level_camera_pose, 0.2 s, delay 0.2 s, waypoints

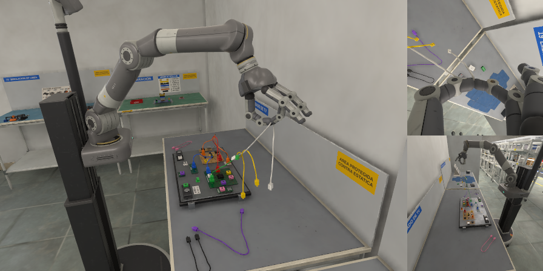R 197 254 726, 38 90 -23, 71 -43 -56, 0, tips 0 -13 158, 30 94 176, 0 6 160, -30 94 176. Base. Camera 739, -2 36 93, 100 6 0
R549564432538590477571457444000t500500500i500500500m500500500r500500500 B500500500

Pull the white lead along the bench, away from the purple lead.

R549563431538590477571456444000t500506496m500491495r500501500
